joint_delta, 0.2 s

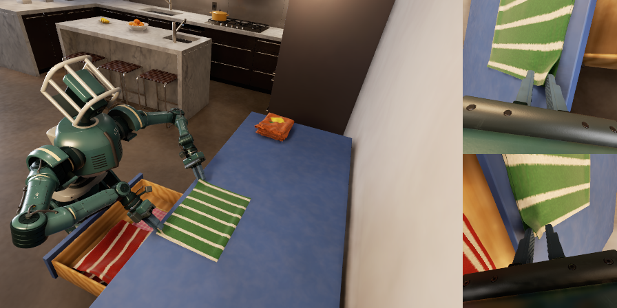R joints 100 51 -108 133 -139 71 3, 472 -153 870, 71 8 -70, 70 0 71, 20. L joints 53 69 -58 126 -123 48 -40, 487 194 869, 65 -43 -63, -70 0 -72, 20. Torso joints 271. Base. Camera 930 -752 1761, -25 78 -57, 93 37 10

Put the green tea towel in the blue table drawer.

R500509502528496517511500 L489522504529492496517500
